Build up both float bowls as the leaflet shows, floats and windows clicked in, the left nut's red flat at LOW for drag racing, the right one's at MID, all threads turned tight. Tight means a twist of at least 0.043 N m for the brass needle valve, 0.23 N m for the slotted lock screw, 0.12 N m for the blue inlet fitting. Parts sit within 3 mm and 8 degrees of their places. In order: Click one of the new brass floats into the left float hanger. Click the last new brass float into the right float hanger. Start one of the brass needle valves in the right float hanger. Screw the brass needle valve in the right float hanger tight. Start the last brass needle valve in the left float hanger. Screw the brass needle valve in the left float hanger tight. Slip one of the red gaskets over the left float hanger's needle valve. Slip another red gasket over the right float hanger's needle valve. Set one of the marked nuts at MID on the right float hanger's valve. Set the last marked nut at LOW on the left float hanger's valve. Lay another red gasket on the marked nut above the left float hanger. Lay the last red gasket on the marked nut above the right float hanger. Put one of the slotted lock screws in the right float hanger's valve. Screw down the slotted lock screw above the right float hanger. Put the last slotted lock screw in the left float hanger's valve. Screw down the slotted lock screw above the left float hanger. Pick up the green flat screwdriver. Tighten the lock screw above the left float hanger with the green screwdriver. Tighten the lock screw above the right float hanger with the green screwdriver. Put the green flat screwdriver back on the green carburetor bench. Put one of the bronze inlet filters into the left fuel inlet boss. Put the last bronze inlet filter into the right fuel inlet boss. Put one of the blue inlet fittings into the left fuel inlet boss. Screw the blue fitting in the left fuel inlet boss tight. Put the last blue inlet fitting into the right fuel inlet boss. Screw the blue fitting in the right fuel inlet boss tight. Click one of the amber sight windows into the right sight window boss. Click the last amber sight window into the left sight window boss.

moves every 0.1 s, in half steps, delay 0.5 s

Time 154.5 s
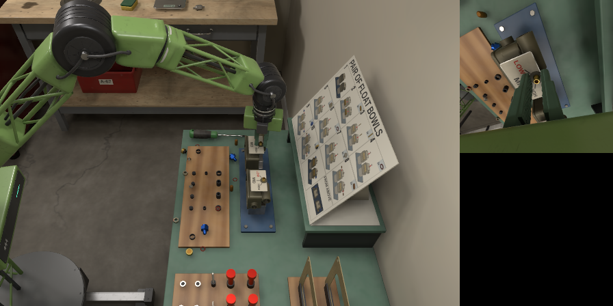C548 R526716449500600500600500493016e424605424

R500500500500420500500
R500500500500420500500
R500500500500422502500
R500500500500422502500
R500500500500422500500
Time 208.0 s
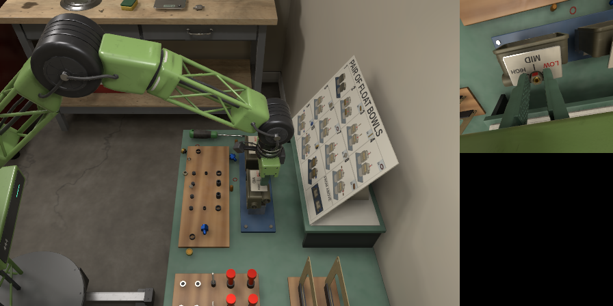C548 R526715413497600503494497600023e425601403

R399526548498478498500
R401532548498478500500
R401534550500478500500
R403540548500476498500
R405544546498476498500
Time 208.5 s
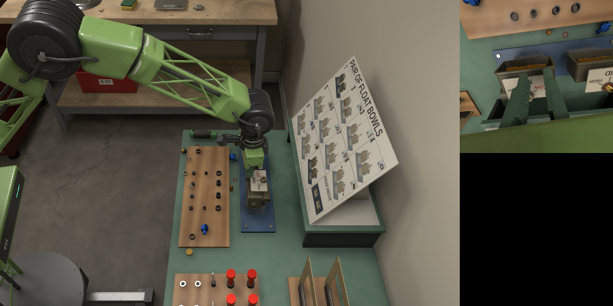C548 R512713419498600502484498599023e416593405

R409548548498476500500
R413548546500476500500
R428548537500480500500
R446548527500484500500
R471544516
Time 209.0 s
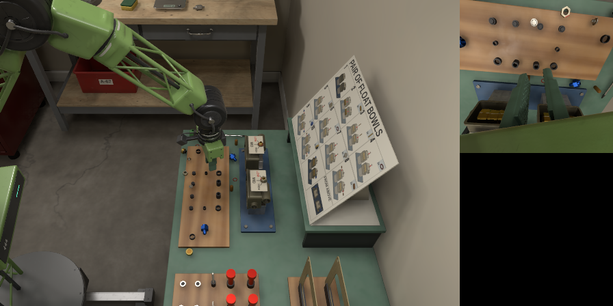C548 R485723433500600500463500593023e402582414

R490534507500498502500
R498520500
R500506500
hold
hold
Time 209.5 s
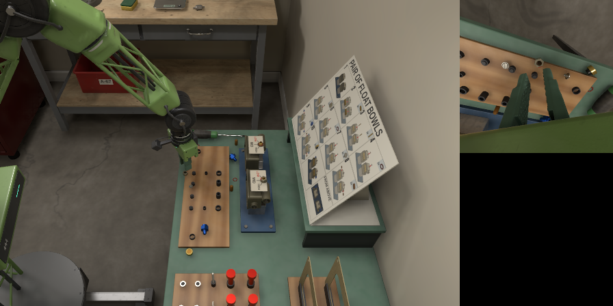C548 R465737443501600500446501584023e398580422

R500514500
R500526500
R502526500
R500518500
R500516500
